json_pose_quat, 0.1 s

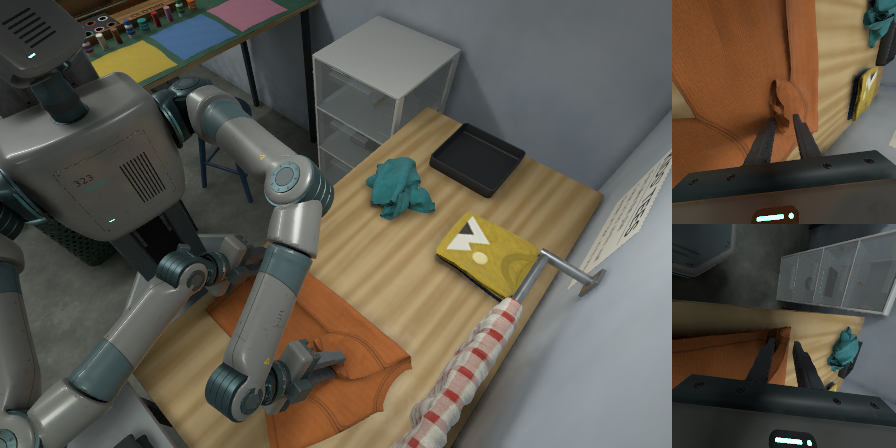R 403 156 812, -5 70 -71, -4 71 70, 34. L 698 92 814, 16 63 -76, -4 77 64, 33. Base. Camera 844 -40 1608, -41 40 -82, 70 71 0
{"right": {"position": [0.403, 0.156, 0.812], "rotation": [0.013, 0.028, -0.925, -0.378], "gripper": 0.034}, "left": {"position": [0.698, 0.092, 0.814], "rotation": [0.084, 0.007, 0.937, 0.340], "gripper": 0.033}, "base": [0.000, 0.000, 0.000]}

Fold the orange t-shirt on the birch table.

{"right": {"position": [0.406, 0.128, 0.822], "rotation": [0.009, 0.030, -0.934, -0.355]}, "left": {"position": [0.701, 0.064, 0.825], "rotation": [0.084, 0.005, 0.943, 0.322]}}
